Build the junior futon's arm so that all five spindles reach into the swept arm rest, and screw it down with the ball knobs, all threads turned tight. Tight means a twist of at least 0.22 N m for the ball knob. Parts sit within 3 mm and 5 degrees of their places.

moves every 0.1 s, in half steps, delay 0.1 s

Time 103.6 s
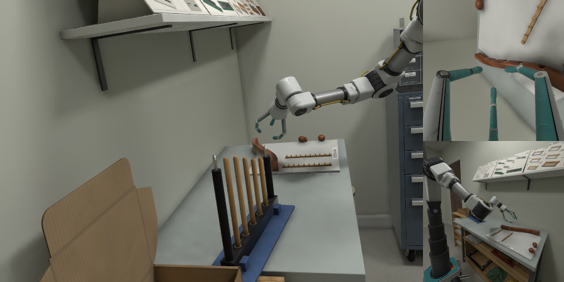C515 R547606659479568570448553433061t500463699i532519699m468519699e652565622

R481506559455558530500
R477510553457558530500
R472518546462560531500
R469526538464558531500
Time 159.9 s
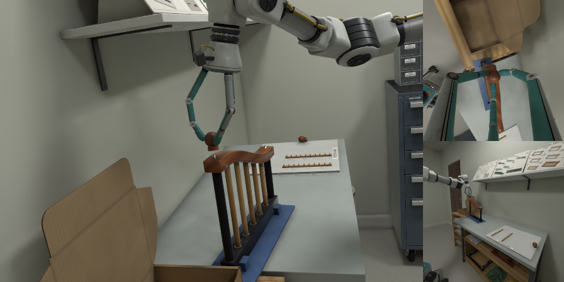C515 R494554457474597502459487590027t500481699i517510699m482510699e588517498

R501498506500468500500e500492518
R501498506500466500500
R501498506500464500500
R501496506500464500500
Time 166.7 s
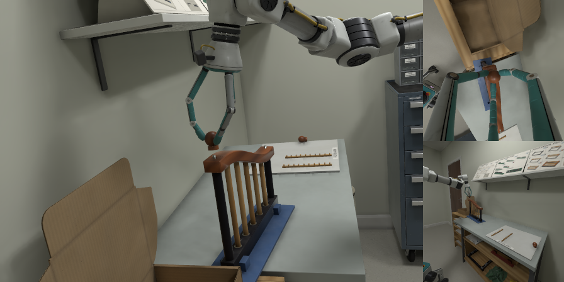C515 R494554457474597502459487590027t500481699i517510699m482510699e588517498

R502496500500490500500
R502498502500478500500
R501498504500468500500t501510497i487489495m511494497e502494518
R501498506500464500500
R501496506500464500500
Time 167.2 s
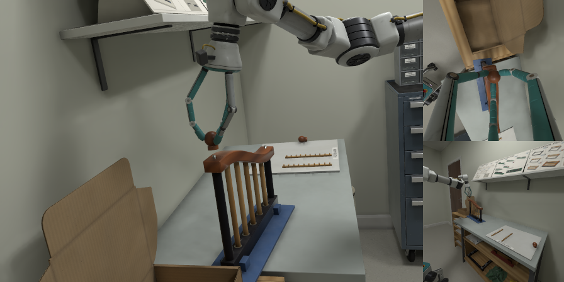C515 R494554457474597500451487586027t500481699i517510699m483510699e588517499

R501496506500464500500
R501496504500464500500
R501496504500464500500
R499496506500464500500
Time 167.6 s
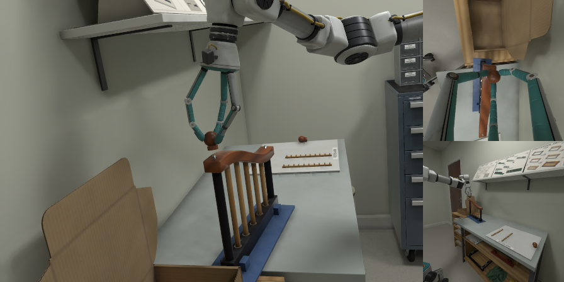C515 R493554458475597495435487575027t500481699i518510699m483510699e588516502

R499496506500464500500
R499496506500466502500
R501498504500466502500
R501498504500464502500
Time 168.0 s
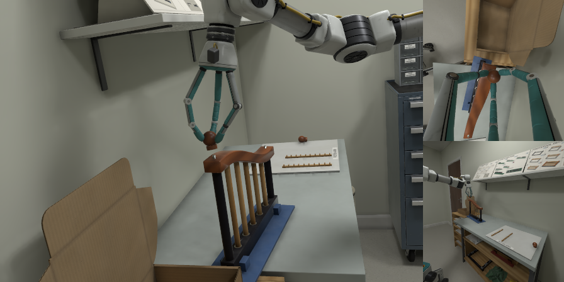C515 R492554459476597490422487561027t500481699i518510699m483510699e588515504

R501498504500464500500
R499496504500464500500
R499496504500466500500
R500496502500476500500
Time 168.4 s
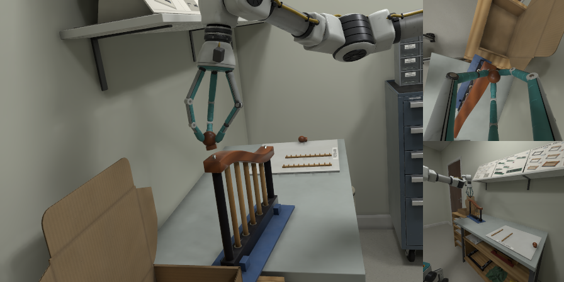C515 R492554460478597486412487545027t500481699i518510699m483510699e588514504

R502498500500486500500
hold
hold
hold
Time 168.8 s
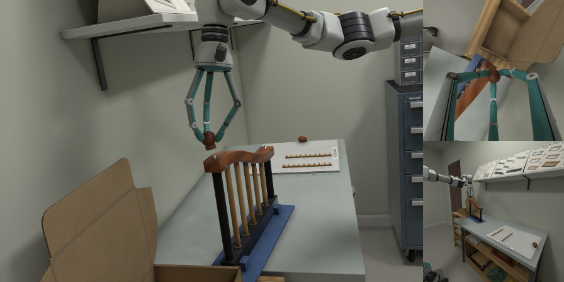C515 R492554460480597483407487535027t500481699i518510699m483510699e588513504

hold
R504496499
R504496501502500500500
R502496502
R502496502
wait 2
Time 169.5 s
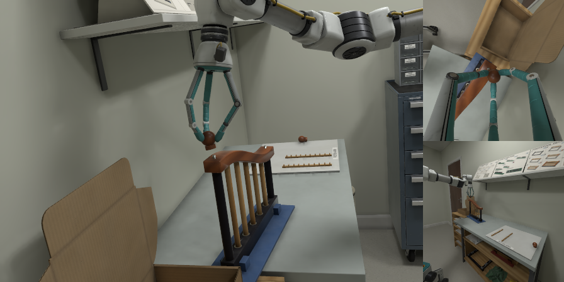C515 R491554461480597484407487535027t500481699i518510699m483510699e588513503

R504496499
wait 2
R504498498
R505500495
R509502493
R511502491500500498500
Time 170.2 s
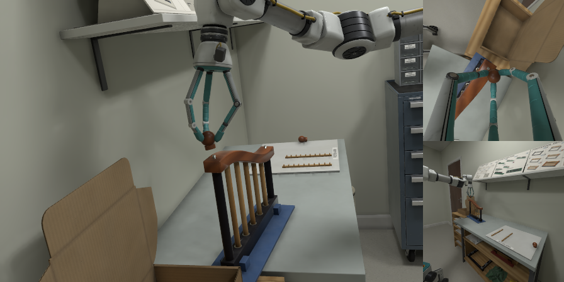C515 R491555461480597484407487535027t500481699i518510699m483510699e588513503

R513504488t501511497i487491496m511493496
R513504488
R512506486t501511497i486490495
R511506489e503500506
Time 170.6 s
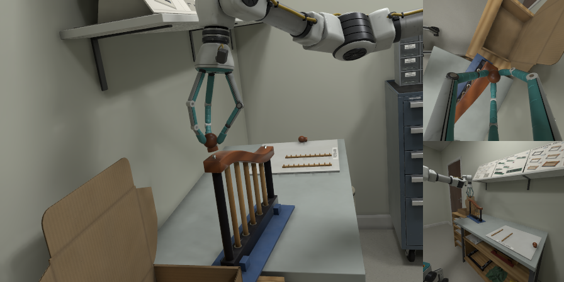C515 R493556459481597484407488535027t500481699i518510699m483510699e588513503

R509506493e501500504
R507506495
R506506497
R506506497
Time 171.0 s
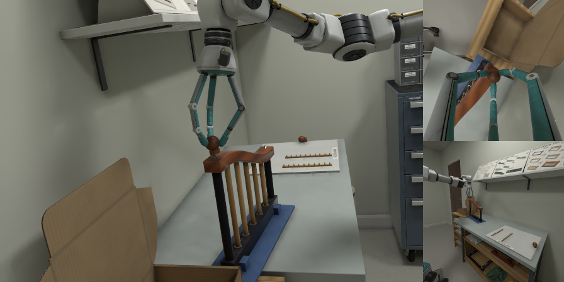C515 R493557458481597484407488535027t500481699i518510699m483510699e588514504

hold
R504502498
R504502498
hold
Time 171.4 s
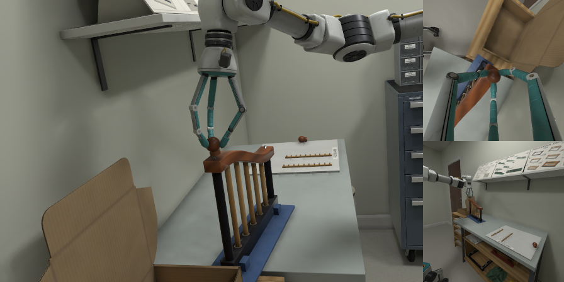C515 R494558458481597484407488535027t500481699i518510699m483510699e588515505

hold
R504502498500522500500
R504502498500544500500
R505502495500562500500
